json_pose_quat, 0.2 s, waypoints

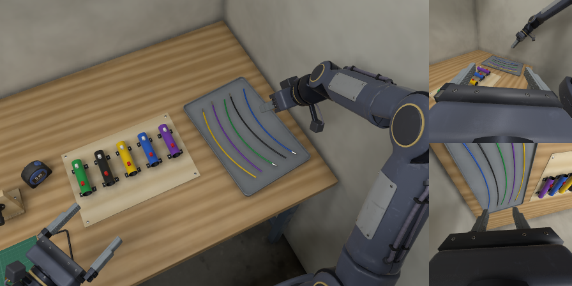R 506 -428 179, 50 13 -85, 12 97 22, 53. L 465 105 256, 29 -95 -7, -96 -29 2, 110. Camera 144 40 989, 39 -29 -87, -60 -80 0
{"right": {"position": [0.506, -0.428, 0.179], "rotation": [0.255, 0.084, 0.959, 0.091], "gripper": 0.053}, "left": {"position": [0.465, 0.105, 0.256], "rotation": [0.410, 0.592, -0.430, 0.544], "gripper": 0.110}}

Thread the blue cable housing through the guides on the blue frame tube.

{"right": {"position": [0.524, -0.437, 0.125], "rotation": [0.129, 0.066, 0.988, 0.053], "gripper": 0.043}, "left": {"rotation": [0.410, 0.592, -0.430, 0.545]}}
